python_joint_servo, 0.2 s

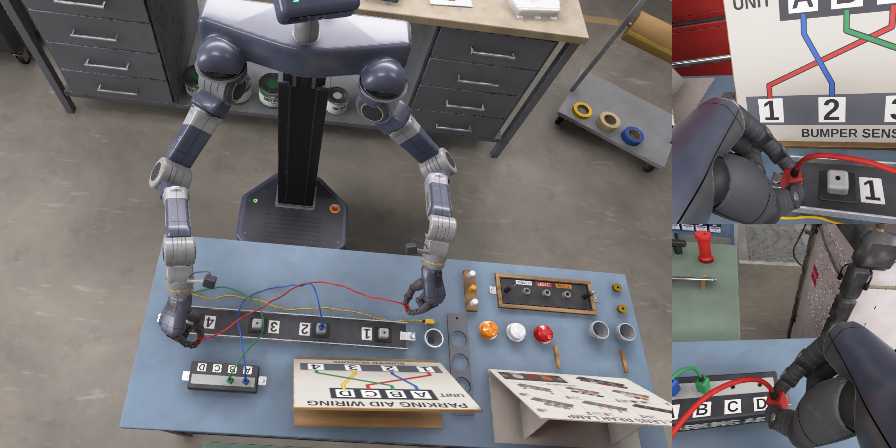R joints 28 57 -46 68 29 -62 53, 715 -197 145, 26 40 -88, 89 -44 6, 2, tips 15 35 124, 16 59 126, 6 45 63, -10 43 56, -22 41 51. L joints 69 51 -65 91 47 -62 41, 583 346 131, 27 -40 -88, -89 -44 -7, 4, tips 15 -33 124, 16 -58 125, 7 -44 65, -10 -41 58, -22 -41 53. Torso joints 555. Base. Camera 974 30 1348, -45 8 -89, -5 99 11
right.servo_j([0.482, 0.998, -0.805, 1.181, 0.499, -1.088, 0.931])
right.gripper.move(0.002)
right.move_thumb(0.015, 0.035, 0.124)
right.move_index(0.016, 0.059, 0.126)
right.move_middle(0.006, 0.045, 0.063)
right.move_ring(-0.010, 0.043, 0.056)
right.move_little(-0.022, 0.041, 0.051)
left.servo_j([1.208, 0.897, -1.127, 1.597, 0.828, -1.075, 0.710])
left.gripper.move(0.004)
left.move_thumb(0.015, -0.033, 0.124)
left.move_index(0.016, -0.058, 0.125)
left.move_middle(0.007, -0.044, 0.065)
left.move_ring(-0.010, -0.041, 0.058)
left.move_little(-0.022, -0.041, 0.053)
torso.move(0.555)
base.move(0.000, 0.000, 0.000)

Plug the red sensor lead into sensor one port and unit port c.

right.servo_j([0.432, 0.951, -0.753, 1.048, 0.521, -0.891, 0.962])
right.gripper.move(0.000)
right.move_thumb(0.017, 0.050, 0.119)
right.move_index(0.018, 0.045, 0.121)
right.move_ring(-0.010, 0.042, 0.057)
left.servo_j([1.212, 0.782, -1.114, 1.548, 0.842, -0.963, 0.720])
left.gripper.move(0.000)
left.move_thumb(0.016, -0.039, 0.122)
left.move_index(0.017, -0.052, 0.123)
left.move_little(-0.021, -0.041, 0.054)
